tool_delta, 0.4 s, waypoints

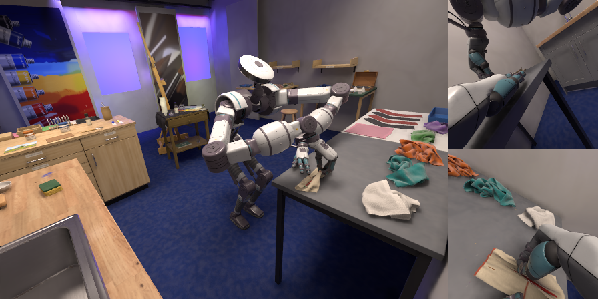R 449 550 896, 0 98 17, 69 13 -71, 0, tips 21 48 154, 31 61 155, 6 61 155. L 397 662 1036, -7 91 -42, 15 43 89, 35, tips 73 -128 92, 38 -177 119, 6 -190 125. Base. Camera 1407, -3 41 91, 100 8 0

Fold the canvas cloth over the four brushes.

R501493497t502520493i499488495m500494497 L500500500500500500499t500500500i500500501m500501501
